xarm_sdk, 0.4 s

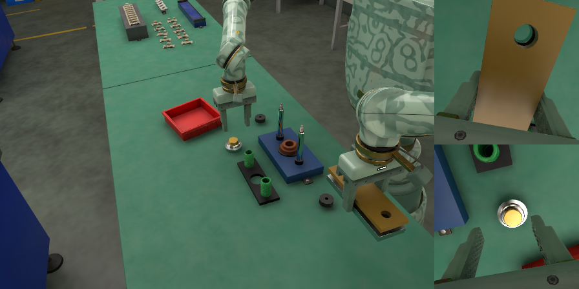R 496 -109 99, 1 1 -100, 100 -3 1, 58. L 393 311 154, -1 0 -100, 100 -3 -1, 56. Base. Camera 774 669 687, -21 -75 -62, -94 33 -8
right.set_servo_cartesian([496.5, -109.4, 99.3, 179.5, -0.4, 88.4])
right.set_gripper_position(447)
left.set_servo_cartesian([392.8, 310.9, 153.7, -179.6, 0.2, 88.3])
left.set_gripper_position(431)
base.move(0.0, 0.0, 0.0)

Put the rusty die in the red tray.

right.set_servo_cartesian([452.2, -40.3, 111.5, 179.7, -0.3, 88.4])
left.set_servo_cartesian([392.4, 310.6, 157.6, -179.7, 0.2, 88.3])
left.set_gripper_position(351)
base.move(0.1, -0.1, 0.0)
